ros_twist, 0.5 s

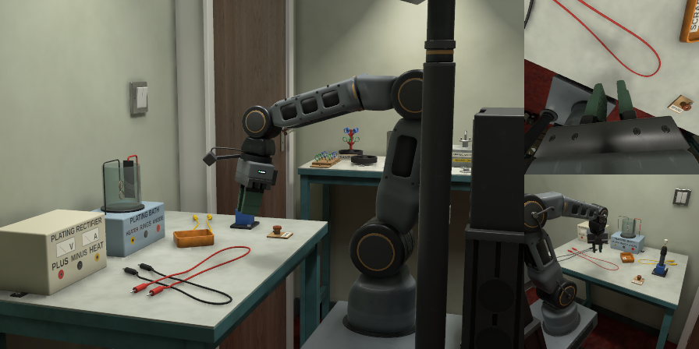R 352 9 119, 14 12 -98, 64 -77 0, 20. Base. Camera -194 1319 416, 36 -92 -16, -93 -36 -1

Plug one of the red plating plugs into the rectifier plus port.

twist: {linear: {x: 0.070, y: 0.235, z: -0.033}, angular: {x: 0.19, y: -0.12, z: 0.80}}
gripper: {position: 0.020}
cmd_vel: {linear: {x: 0.000, y: 0.000}, angular: {z: 0.000}}
